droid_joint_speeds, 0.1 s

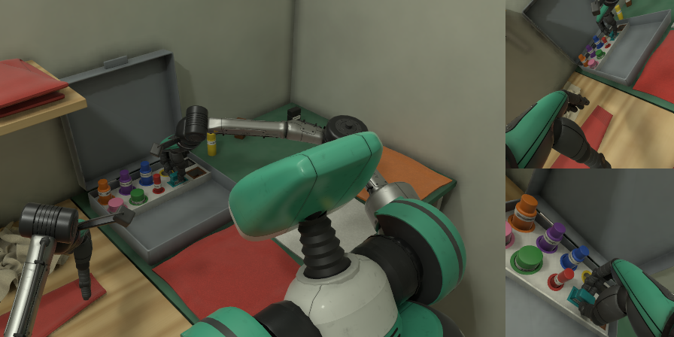R joints 131 24 -93 77 -112 75 -130, 743 -74 49, 3 -11 -99, 100 5 3, 15, tips 16 30 124, 24 60 126, 7 60 126, -10 43 56, -22 42 51. L joints 109 85 -44 125 100 -85 19, 491 273 131, -1 0 -100, -92 40 1, 96, tips 15 12 123, 21 -106 124, 4 -106 125, -13 -107 122, -28 -104 102. Torso joints 27. Base. Camera -194 457 789, 63 -53 -56, -64 -77 0

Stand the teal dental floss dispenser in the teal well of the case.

[0.00, 0.00, 0.00, 0.00, 0.00, 0.00, 0.00, 0.77, -0.005, -0.032, 0.000, 0.000, 0.033, -0.001, -0.001, 0.038, -0.001, 0.000, -0.011, 0.020, 0.003, -0.005, 0.015, 0.00, 0.00, 0.00, 0.00, 0.00, 0.00, 0.00, 0.00, 0.000, 0.000, 0.000, 0.000, 0.000, 0.000, 0.000, 0.000, 0.000, 0.000, 0.000, 0.000, 0.000, 0.000, 0.000, 0.000, 0.000, 0.000, 0.00]
